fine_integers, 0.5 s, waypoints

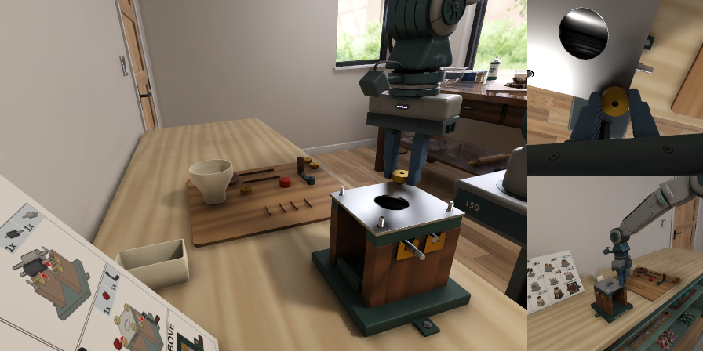R 504 41 160, 0 0 -100, 33 -94 0, 27. Base. Camera 824 374 342, -25 -89 -39, -95 30 -6
50351,4076,15999,-30957,-5332,57,2709,0,0,0

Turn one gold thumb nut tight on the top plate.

50283,4158,15994,-24743,-19389,52,4209,3,-1,-2
